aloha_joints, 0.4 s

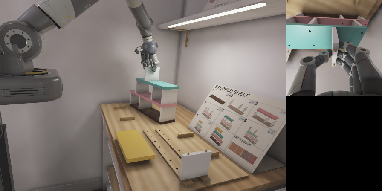R joints 8 44 47 81 -61 62 -61, 728 255 318, 32 8 -94, -6 100 6, 8, tips 0 -16 175, 30 15 178, 0 15 178, -30 15 178. Torso joints 859. Base. Camera 122 -715 419, 48 84 -25, 88 -48 6
[0.137, 0.761, 0.825, 1.416, -1.064, 1.085, -1.071, 0.05, 0.000, -0.016, 0.175, 0.030, 0.015, 0.178, 0.000, 0.015, 0.178, -0.030, 0.015, 0.178, 0.859, 0.000, 0.000, 0.000]

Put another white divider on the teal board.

[0.138, 0.760, 0.826, 1.415, -1.062, 1.090, -1.076, 0.11, 0.000, -0.021, 0.176, 0.030, 0.020, 0.178, 0.000, 0.020, 0.178, -0.030, 0.020, 0.178, 0.859, 0.000, 0.000, 0.000]
